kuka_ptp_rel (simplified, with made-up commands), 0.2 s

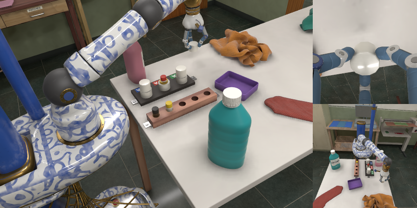R joints -4 66 47 45 -42 80 -101, 659 219 81, 2 2 -100, -72 70 0, 36, tips 0 -25 146, 22 13 145, -24 14 146. Torso joints 586. Base. Camera 60 -683 669, 29 70 -65, 88 -47 -11

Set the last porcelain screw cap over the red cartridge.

PTP_REL {A1 9.30, A2 -8.59, A3 5.90, A4 18.92, A5 -3.12, A6 -8.17, A7 -7.47}
GRIP(21.7)
